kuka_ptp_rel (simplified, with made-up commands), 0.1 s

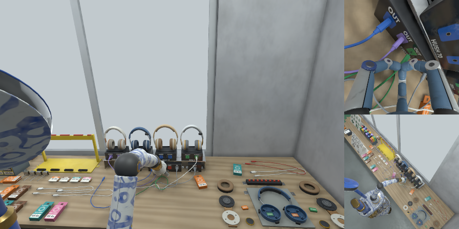R joints 7 26 0 102 -6 11 67, 679 -81 35, 65 -10 -75, 24 -91 33, 1, tips 0 -10 133, 7 3 131, -6 5 134. Torso joints 325. Base. Camera -312 -239 784, 94 8 -33, 7 -100 -4

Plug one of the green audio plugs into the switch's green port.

PTP_REL {A1 0.16, A2 0.31, A3 0.10, A4 -0.24, A5 0.04, A6 -0.07, A7 -0.12}
GRIP(0.0)
